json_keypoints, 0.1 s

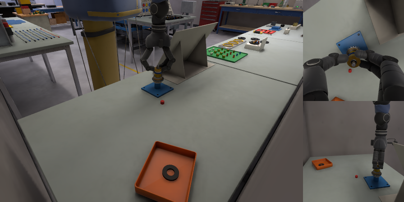R 514 -432 104, -1 0 -100, 81 59 0, 20, tips 0 -24 158, 15 12 158, -15 25 161. Base. Camera 772 -1141 425, -31 77 -55, 93 38 0
{"arm": {"points": [514.7, -432.1, 224.3, 497.7, -443.2, 104.4, 529.7, -419.9, 104.3], "thumb": [0.0, -23.9, 158.1], "index": [15.2, 11.7, 157.5], "middle": [-15.2, 24.5, 160.6]}, "base": [0.0, 0.0, 0.000]}

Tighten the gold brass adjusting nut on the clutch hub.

{"arm": {"points": [519.1, -436.9, 224.9, 507.9, -443.5, 105.0, 528.2, -429.0, 104.9], "thumb": [0.0, -7.7, 149.7], "index": [15.2, 7.4, 153.9], "middle": [-15.2, 6.5, 152.6]}, "base": [0.0, -0.1, 0.000]}
